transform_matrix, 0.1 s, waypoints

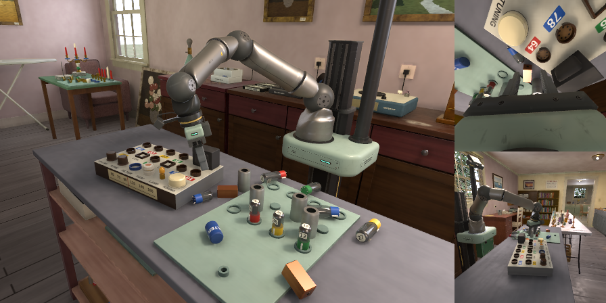R 602 -42 106, -18 18 -97, -59 -81 -4, 43. Base. Camera 1118 555 460, -67 -65 -37, -70 71 2
matrix: 0.789 -0.588 -0.179 0.602 -0.561 -0.808 0.181 -0.042 -0.251 -0.042 -0.967 0.106; gripper: 0.043
base: 0.000 0.000 0.000

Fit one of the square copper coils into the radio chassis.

matrix: 0.686 -0.691 -0.228 0.578 -0.651 -0.723 0.230 -0.007 -0.324 -0.010 -0.946 0.081
